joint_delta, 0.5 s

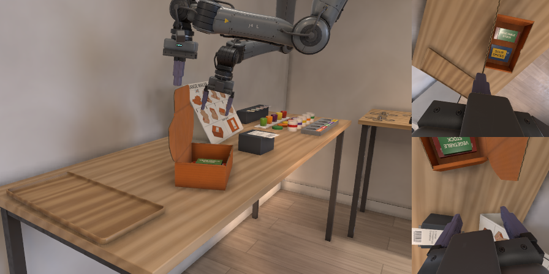R joints -17 25 -20 111 -30 -75 -10, 314 -219 187, 19 -7 -98, 91 -36 21, 86. L joints 15 -9 -22 89 -15 -101 -73, 491 19 316, 10 -3 -99, -93 36 -10, 0. Torso joints 774. Base. Camera 621 1049 402, -20 -95 -24, -98 21 2

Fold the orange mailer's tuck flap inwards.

R499501499501501500500500 L488509496497498519504501 B500500500
